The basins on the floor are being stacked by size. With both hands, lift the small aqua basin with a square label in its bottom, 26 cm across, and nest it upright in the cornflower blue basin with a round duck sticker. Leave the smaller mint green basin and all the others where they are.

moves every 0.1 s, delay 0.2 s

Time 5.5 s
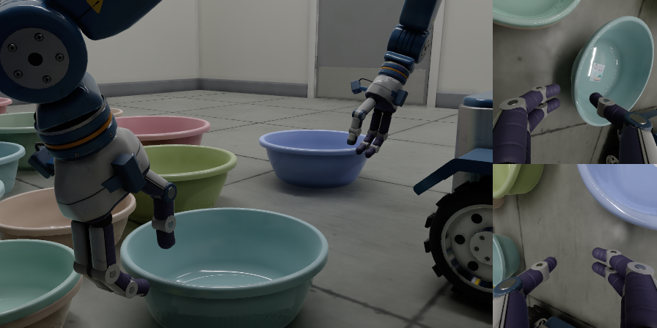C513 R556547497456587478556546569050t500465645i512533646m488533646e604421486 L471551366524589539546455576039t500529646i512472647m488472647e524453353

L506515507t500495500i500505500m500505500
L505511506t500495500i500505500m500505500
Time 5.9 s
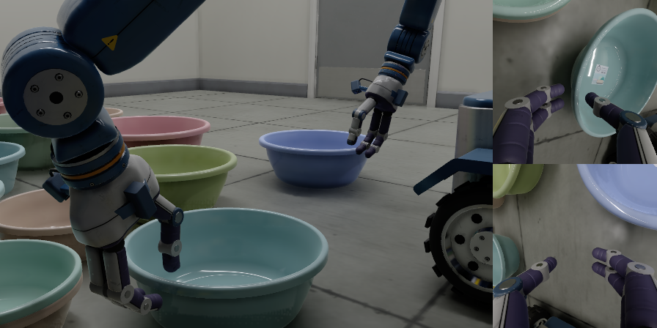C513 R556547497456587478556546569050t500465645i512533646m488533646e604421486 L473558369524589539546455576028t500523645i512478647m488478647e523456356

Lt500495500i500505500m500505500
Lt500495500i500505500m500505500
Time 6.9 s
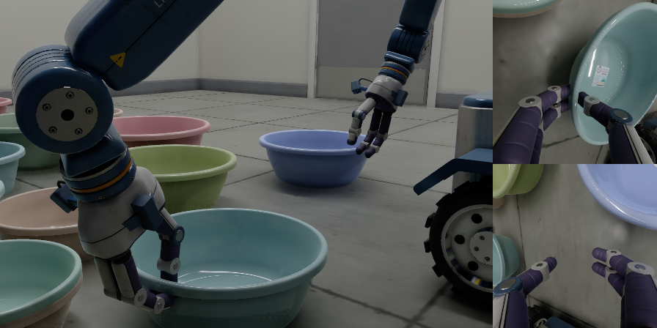C513 R556547497456587478556546569050t500465645i512533646m488533646e604421486 L473561370524589539546455576002t500510646i512491647m488491647e522457358

Lt500485494i500505497m500505497
Li500508496m500508496
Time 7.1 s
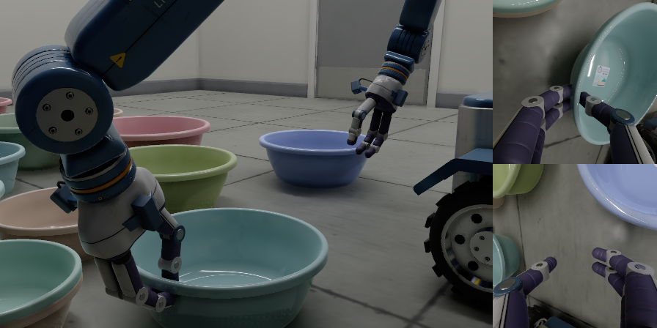C513 R556547497456587478556546569050t500465645i512533646m488533646e604421486 L473561370524589539546454576001t500512646i512493647m488493647e522458358

Li500510496m500510496
L502498500
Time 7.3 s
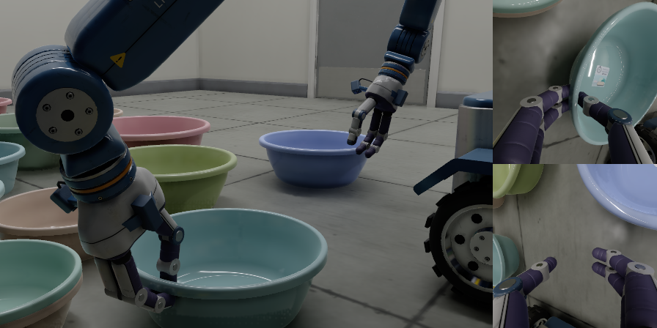C513 R556547497456587478556546569050t500465645i512533646m488533646e604421486 L473561370524589539546454576000t500508645i512492647m488492647e522458358

L504500503i500509496
L506501508
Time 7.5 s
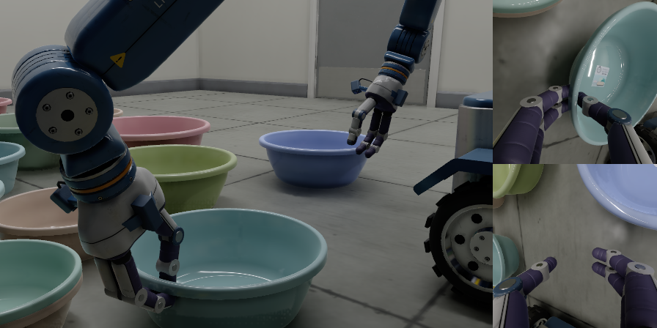C513 R556547497456587478556546569050t500465645i512533646m488533646e604421486 L473561370524589539546454576000t500508645i512492646m488492647e522458358

L510501517500501500500
L514501524
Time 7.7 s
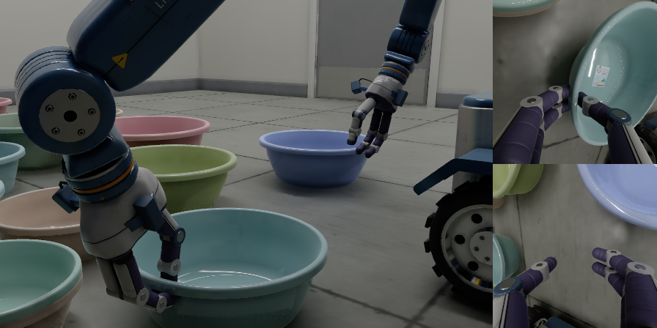C513 R556547497456587478556546569050t500465645i512533646m488533646e604421486 L474561371524589539547455576000t500508645i512493646m488492646e522457358

L517501528500501500500
L517501528500502500500
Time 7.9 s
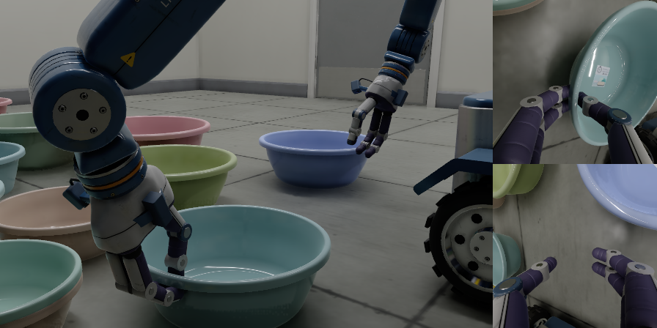C513 R556547497456587478556546569050t500465645i512533646m488533646e604421486 L476561375524589539547455576000t500508645i512493646m488493646e522455358

L518501529
L518501529500501500500
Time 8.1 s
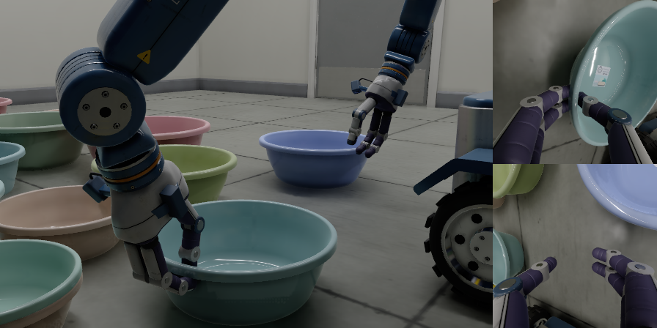C513 R556547497456587478556546569050t500465645i512533646m488533646e604421486 L479561381524589539548455575000t500508645i512493646m488493646e522452359

L518501529500501500500
L517501528500502500500
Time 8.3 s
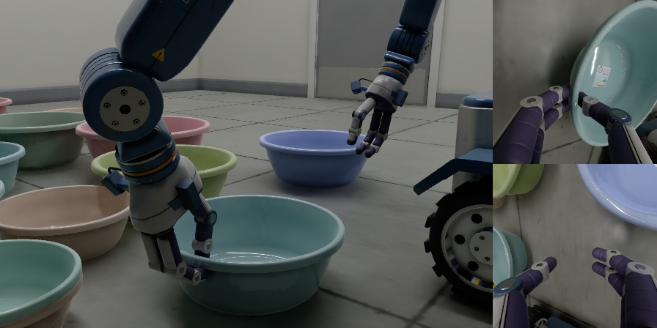C513 R556547497456587478556546569050t500465645i512533646m488533646e604421486 L482562387525589538549455575000t500508645i512493646m488493646e522449360

L518500529
L518500529500501499500
